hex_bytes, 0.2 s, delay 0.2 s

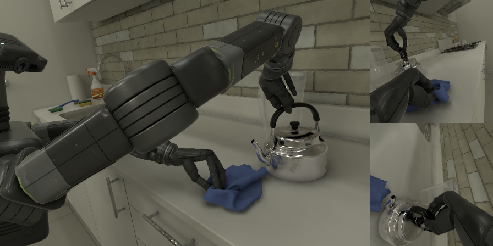R 231 177 624, 43 90 7, -15 0 99, 16, tips 16 30 124, 22 60 125, 5 61 125, -12 57 121, -27 57 109. L 36 330 527, 44 77 -47, -88 47 -4, 0, tips 14 -38 124, 22 -49 125, 3 -49 125, -12 -47 122, -27 -49 109. Camera 353, -4 29 96, 99 12 0

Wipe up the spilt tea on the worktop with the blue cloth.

8008048008008007FFFEA8008008008008008008008008008008008008008008007536F18468008007FFFFF800800800800800800800800800800800800800800800
